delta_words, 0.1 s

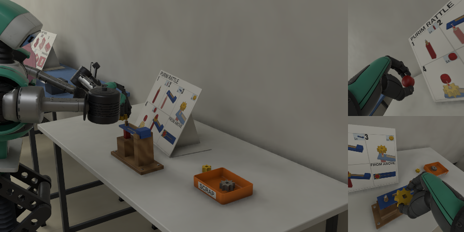R -211 530 1678, 12 90 42, 97 -2 -22, 19, tips 14 23 124, 14 69 125, 6 45 62, -10 43 56, -22 42 50. L -255 572 2044, 48 73 49, -51 68 -52, 25, tips 16 -27 125, 24 -66 126, 7 -67 125, -10 -43 56, -22 -42 51. Base. Camera 1484, -1 31 95, 100 2 0

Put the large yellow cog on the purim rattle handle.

R left 3 down 3 away 7 tipaway 0 close 15t502524493i504474491m500500500r500499500l500500500 L near 1 tipaway 0 close 15t502486497i499507498m500507498r500501501l500500500
